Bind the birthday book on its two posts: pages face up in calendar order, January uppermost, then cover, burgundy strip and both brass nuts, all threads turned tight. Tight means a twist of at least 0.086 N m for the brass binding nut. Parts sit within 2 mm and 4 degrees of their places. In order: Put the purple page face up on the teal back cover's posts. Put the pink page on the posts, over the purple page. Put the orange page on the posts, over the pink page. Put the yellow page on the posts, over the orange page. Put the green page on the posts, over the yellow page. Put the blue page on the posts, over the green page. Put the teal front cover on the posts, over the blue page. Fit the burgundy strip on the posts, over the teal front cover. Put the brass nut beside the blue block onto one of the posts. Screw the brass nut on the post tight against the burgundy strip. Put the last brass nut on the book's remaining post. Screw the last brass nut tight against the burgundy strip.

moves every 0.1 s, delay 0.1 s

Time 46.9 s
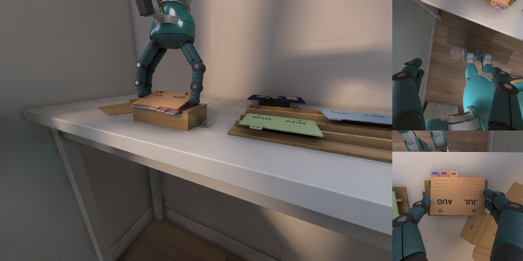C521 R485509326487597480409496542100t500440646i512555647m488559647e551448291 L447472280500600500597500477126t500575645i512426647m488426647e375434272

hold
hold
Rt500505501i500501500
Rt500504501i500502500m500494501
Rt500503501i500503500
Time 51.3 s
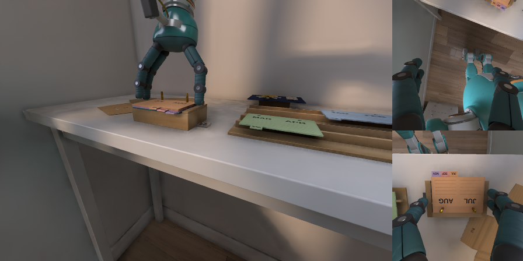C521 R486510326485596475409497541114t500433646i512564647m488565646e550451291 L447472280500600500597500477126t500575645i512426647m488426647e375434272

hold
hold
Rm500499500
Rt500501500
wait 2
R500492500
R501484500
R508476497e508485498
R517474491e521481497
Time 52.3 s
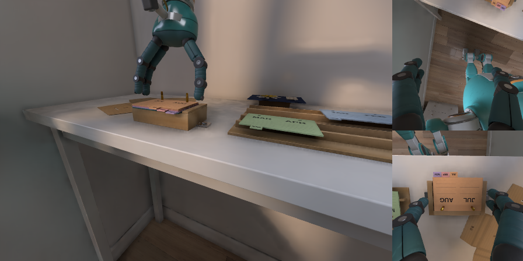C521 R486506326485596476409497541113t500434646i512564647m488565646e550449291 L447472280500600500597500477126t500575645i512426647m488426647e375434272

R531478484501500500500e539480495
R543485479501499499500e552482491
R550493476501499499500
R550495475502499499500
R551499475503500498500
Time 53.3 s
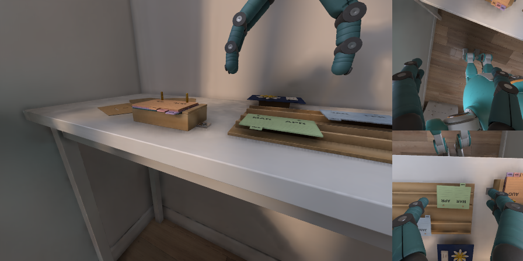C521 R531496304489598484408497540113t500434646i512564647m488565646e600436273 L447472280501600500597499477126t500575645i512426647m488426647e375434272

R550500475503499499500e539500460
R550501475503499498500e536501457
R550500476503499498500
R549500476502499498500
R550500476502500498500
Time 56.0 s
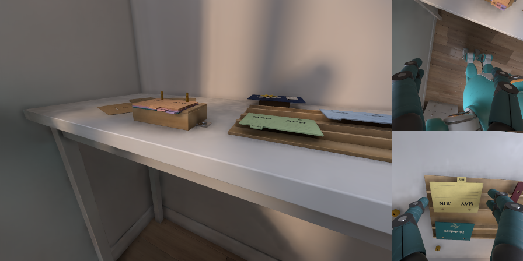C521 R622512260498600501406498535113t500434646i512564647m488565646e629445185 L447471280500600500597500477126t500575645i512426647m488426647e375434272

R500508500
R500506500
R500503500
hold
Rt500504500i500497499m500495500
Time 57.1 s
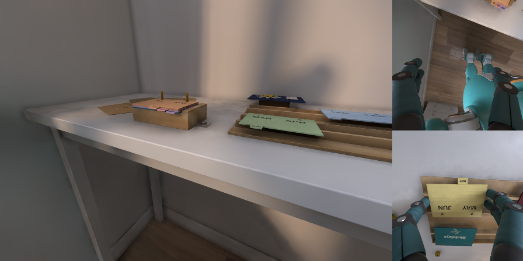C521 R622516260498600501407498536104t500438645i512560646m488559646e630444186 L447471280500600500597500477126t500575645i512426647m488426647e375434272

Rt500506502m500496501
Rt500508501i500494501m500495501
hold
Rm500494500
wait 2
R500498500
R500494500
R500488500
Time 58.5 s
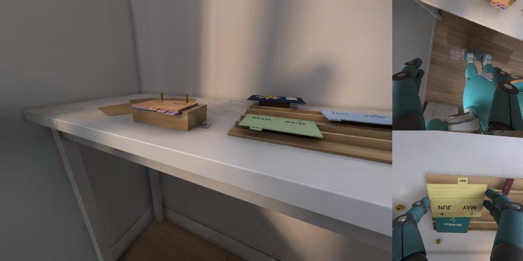C521 R619505261498600502407498536102t500439646i512559647m488558646e630446186 L447472280500600500597500477126t500575645i512426647m488426647e375434272

R453483521
R451490522
R450496522500501500500
R450499523
R450500523
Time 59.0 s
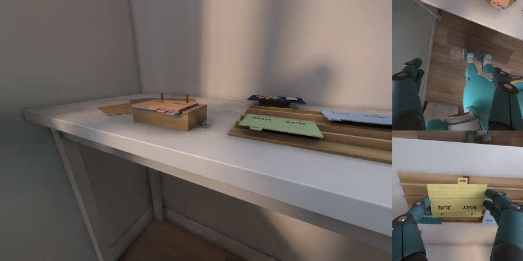C521 R594496272499600502407498537102t500439646i512559647m488558646e633442207 L447472280500600500597500477126t500575645i512426647m488426647e375434272

R449500522499501500500
R449500522e485490558
R450500523
R450499523
R450500523
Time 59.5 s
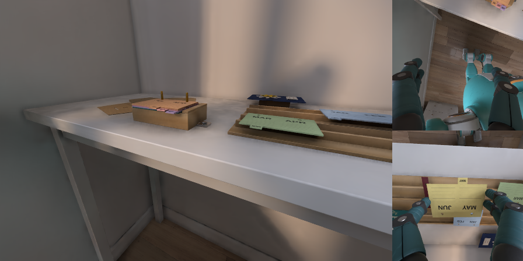C521 R567496285499600500407499538102t500439646i512559647m488558646e627437238 L447472280500600500597500477126t500575645i512426647m488426647e375434272

R450500523501501501500e467494549
R450500523e463493545
R450500523e460495542
R450501523e457497539
R450500523500501500500e455497535
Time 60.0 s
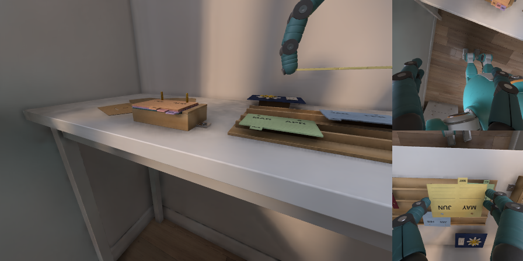C521 R540496297498600501408498539102t500439646i512559647m488558646e608434265 L447472280500600500597500477126t500575645i512426647m488426647e375434272

R449499523e454498531
R450500522e452500527
R450500523e452502523
R449501523e449503520
R449501523501501501500e450504516
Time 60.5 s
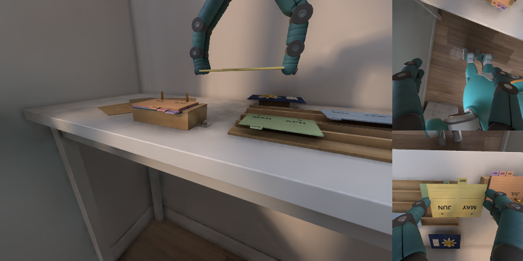C521 R513496310499600500408499540102t500439646i512559647m488558646e582434281 L447472280500600500597500477126t500575645i512426647m488426647e375434272

R450504522e448506513
R452506521e448509510
R461513518e458513507
R473516513e470513505
R486517507e485511503
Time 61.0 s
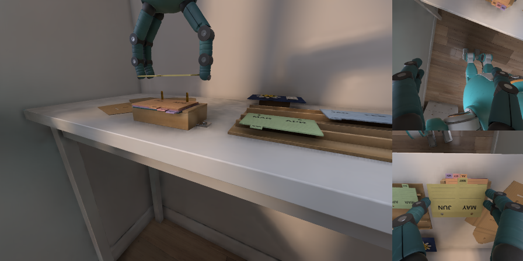C521 R487499321498600500409498540102t500439646i512559647m488558646e555438288 L447472280500600500597500477126t500575645i512426647m488426647e375434272

R496514502e497507502
R500509500
hold
hold
hold
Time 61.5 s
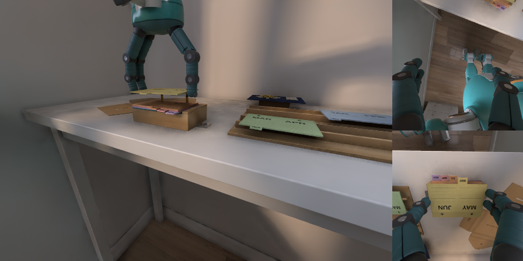C521 R483505323498600501409498540102t500439646i512559647m488558646e551442289 L447472280500600500597500477126t500575645i512426647m488426647e375434272

hold
R501502500
R501504500
R501505500
R500505500
hold
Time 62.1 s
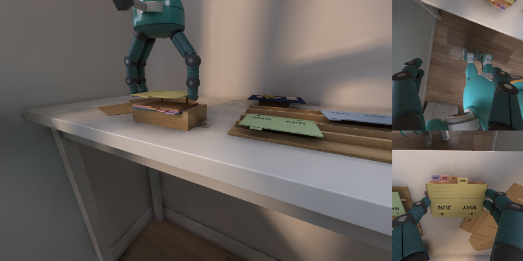C521 R484507323498600501409498540102t500439646i512559647m488558646e552442289 L447472280500600500597500477126t500575645i512426647m488426647e375434272

hold
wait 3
R500501500
hold
R500502500
R500502500
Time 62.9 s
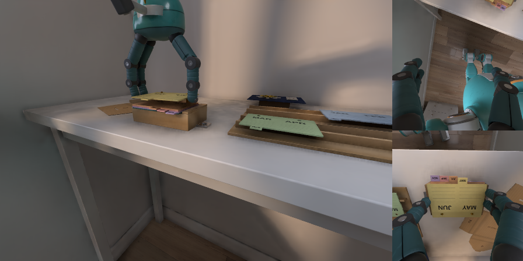C521 R484508323498600501409498540102t500439646i512559647m488558646e552443289 L447472280500600500597500477126t500575645i512426647m488426647e375434272

R500503500
R500503500
R500503500
R500503500
Ri500496500m500493502
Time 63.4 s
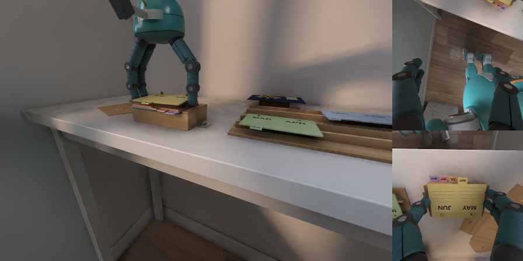C521 R484509323498600501409498540102t500439646i512559647m488558646e552444289 L447472280500600500597500477126t500575645i512426647m488426647e375434272

Ri500495500m500492501
hold
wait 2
R501500500497501501500
R501498500494500503500
R500498501493500503500
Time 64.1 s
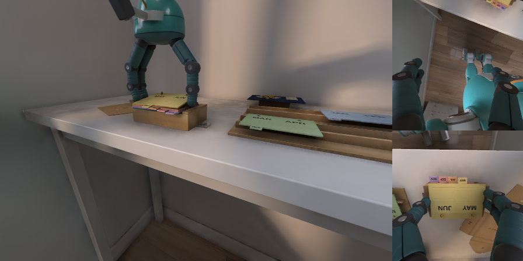C521 R484509323497600500409497541100t500440646i512556647m488557646e552444290 L447472280500600500597500477126t500575645i512426647m488426647e375434272

R500498501494500503500i500497500m500492501
R500499500496500502500t500505500i500499500m500494501
R500500500t500504500m500496500
Rt500502500i500502500m500498500
Rt500501500
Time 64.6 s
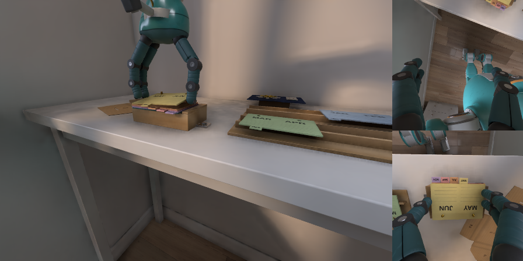C521 R484508322492599491409496541095t500441646i512553647m488554646e553447290 L447472280500600500597500477126t500575645i512426647m488426647e375434272

Rm500499500
Rt500501500i500502500
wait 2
Rt500501500
R500501500500498499500
hold
R500502499m500500501
R500503499499500500500
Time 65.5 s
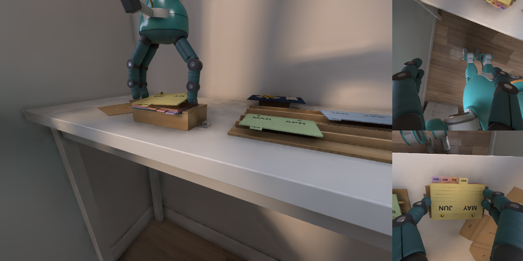C521 R484508322493599491408497539097t500440645i512555647m488554646e553447290 L447472280500600500597500477126t500575645i512426647m488426647e375434272

R500504500
R500503501t500502500i500501500m500502500
R500503500i500499499m500499499
hold
hold
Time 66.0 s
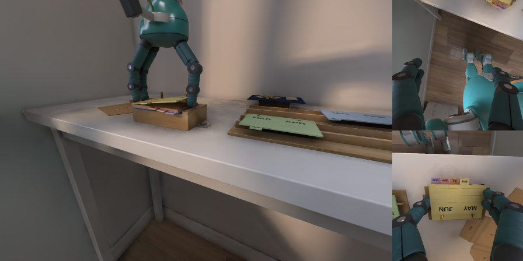C521 R484510322493599491408497539096t500441645i512554647m488554646e553448290 L447472280500600500597500477126t500575645i512426647m488426647e375434272

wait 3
Rt500500501i500501500m500500501
Rt500497500i500505500m500504501
Rt500494500i500510500m500509501
Rt500494500i500510500m500510500
Rm500508500
Rt500498500m500504500
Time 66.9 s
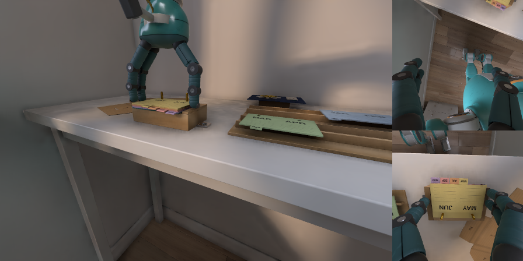C521 R484510322493599490408497539111t500435646i512563647m488563647e553448290 L447472280500600500597500477126t500575645i512426647m488426647e375434272

Rm500501500
hold
hold
hold
R500493500
R501484500
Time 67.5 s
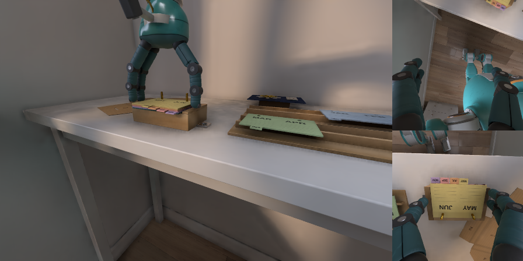C521 R484510322493599490408497539114t500434645i512565646m488565647e553448290 L447472280500600500597500477126t500575645i512426647m488426647e375434272

R507476498e507483496 Le500500500
R515472495501500500500
R530476490502499499500
R543484486503499498500
R550492484503499498500e551489489
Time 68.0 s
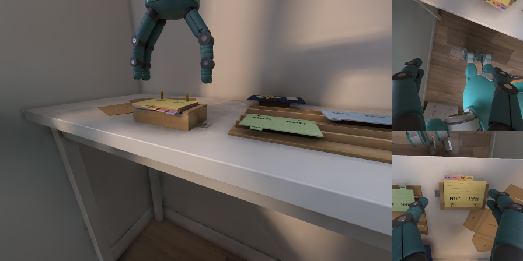C521 R491498320493599492408497539114t500434645i512565646m488565647e560440288 L447472280501600500597500477126t500575645i512426647m488426647e375434272

R551496483503499498500e551490485
R552500482503499498500e551493482
R551504483503499498500e549497480
R549511484502499498500e545503480
R544518485502499498500e539507481
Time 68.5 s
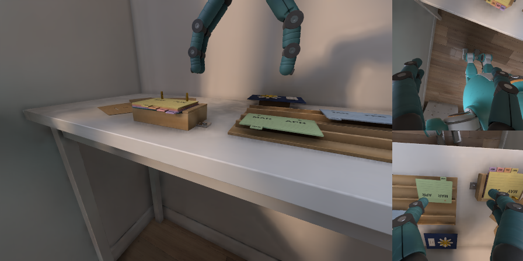C521 R518497311497600499407497537114t500434645i512565646m488565647e588436280 L447472280501600500597499477126t500575645i512426647m488426647e375434272

R531524490e527509487
R516527495
R506523498
R501515499
R500507500
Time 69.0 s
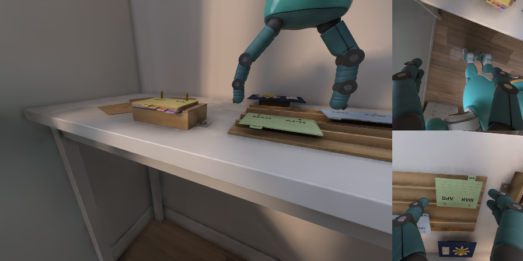C521 R532508306498600501407498536114t500434645i512565646m488565647e600440274 L447471280501600500597500477126t500575645i512426647m488426647e375434272

R500503500
hold
hold
hold
R498505500
R497510501
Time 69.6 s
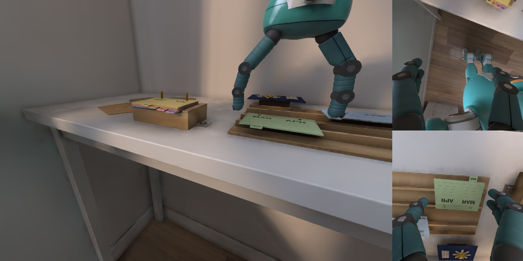C521 R532510306498600501407498536114t500434645i512565646m488565647e600441275 L447471280500600500597500477126t500575645i512426647m488426647e375434272

R498512501
R499510500
R500509499
R500507500
hold
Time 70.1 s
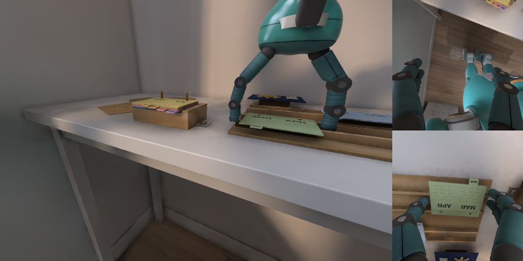C521 R531515307499600501407498536114t500434645i512565646m488565647e600444276 L447471280500600500597500477126t500575645i512426647m488426647e375434272

hold
Rt500505500i500495500m500496500
Rt500506500
R500500500i500495500m500496500
Rt500498500i500499500m500496500
Rt500498500i500498500m500499500
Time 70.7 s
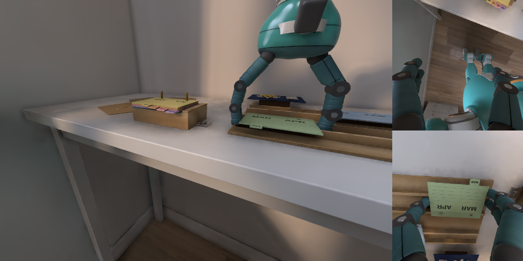C521 R531516307499600501407498536106t500438645i512562646m488561647e599445276 L447471280500600500597500477126t500575645i512426647m488426647e375434272

Rt500503501i500496501m500498500
Rt500508501i500492501m500495501
hold
Rt500507501i500492501m500495501
Ri500492501
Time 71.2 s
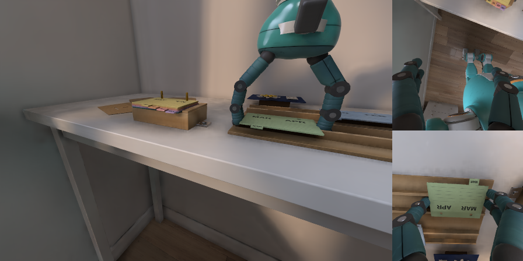C521 R531516307499600501407498536103t500438646i512560646m488557647e600445276 L447471280500600500597500477126t500575645i512426647m488426647e375434272

hold
Rt500507501m500497500
R500497500
R500493500
R500487500
R499482501
R494473502e493484499
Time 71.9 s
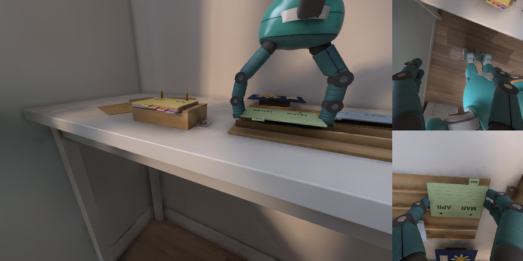C521 R531512307499600501407498536103t500439646i512560646m488557647e600443276 L447471280500600500597500477126t500575645i512426647m488426647e375434272

R486466505e487482502
R472467510e473484510
R459474513499499500500e460488517
R450483516e452491519
R448492517
